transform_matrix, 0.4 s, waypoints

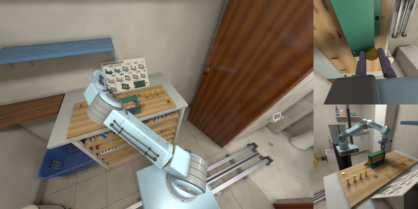R 648 292 1013, 0 0 -100, -100 -9 0, 26. Base. Camera 16 156 1545, 65 -25 -72, -35 -94 0
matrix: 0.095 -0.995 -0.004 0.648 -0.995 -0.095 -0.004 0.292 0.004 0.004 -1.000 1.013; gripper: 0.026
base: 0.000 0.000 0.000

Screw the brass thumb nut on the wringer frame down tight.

matrix: -0.506 -0.863 0.002 0.646 -0.863 0.506 -0.005 0.284 0.004 -0.005 -1.000 1.013; gripper: 0.016
